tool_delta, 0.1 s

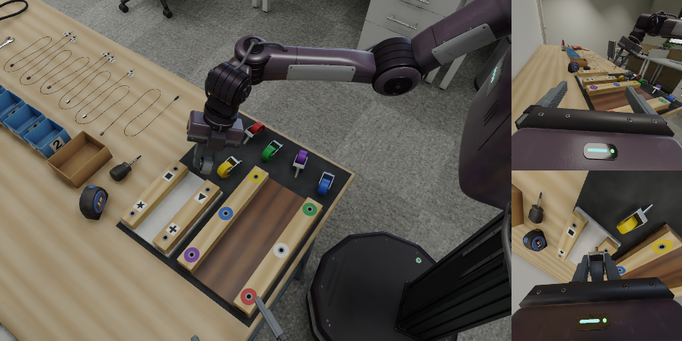R -117 703 459, -32 92 -24, 94 34 7, 28. L -47 673 113, -51 7 86, 86 -4 51, 110. Camera 817, 0 85 53, 100 0 0

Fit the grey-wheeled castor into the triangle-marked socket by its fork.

R494500502498502518473 L500500500500500500500
